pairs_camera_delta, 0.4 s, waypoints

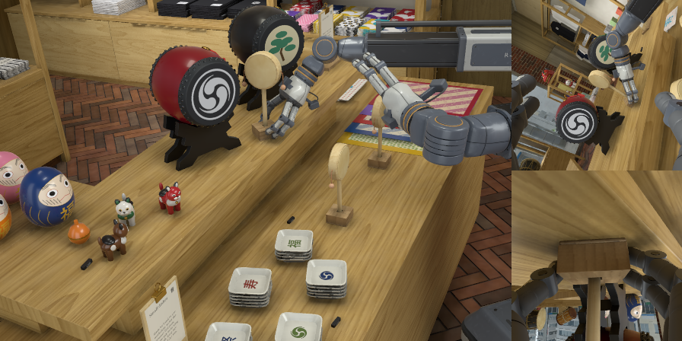R 32 -114 1590, -60 79 14, 37 43 -83, 52, tips 0 -37 146, 12 32 146, -12 32 146. L 232 -159 1171, -28 -45 85, 49 69 53, 113, tips 0 65 145, 12 -64 147, -12 -64 147. Camera 1535, -8 -87 -49

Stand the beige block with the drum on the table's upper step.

R: position x=+1 y=+0 z=+1 rotation rx=+0.4 ry=+0.0 rz=-0.1 grip=+12 thumb thumb_x=+0 thumb_y=-7 thumb_z=+0 index index_x=+0 index_y=+8 index_z=+0 middle middle_x=+0 middle_y=+7 middle_z=+0 | L: position x=-1 y=+0 z=+0 grip=+1 thumb thumb_x=+0 thumb_y=+0 thumb_z=+0 index index_x=+0 index_y=+0 index_z=+0 middle middle_x=+0 middle_y=-1 middle_z=+0
